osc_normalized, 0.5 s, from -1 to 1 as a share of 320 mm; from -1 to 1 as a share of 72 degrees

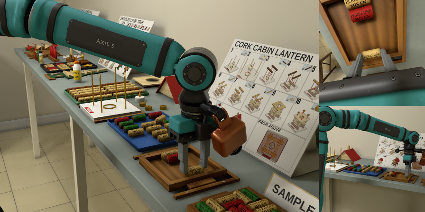R 515 -417 39, 0 0 -100, 100 -6 0, 43. Camera 49 -1037 431, 49 81 -31, 86 -52 0

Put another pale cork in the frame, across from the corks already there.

[0.000, 0.000, -0.004, 0.000, 0.000, 0.000, -0.06]
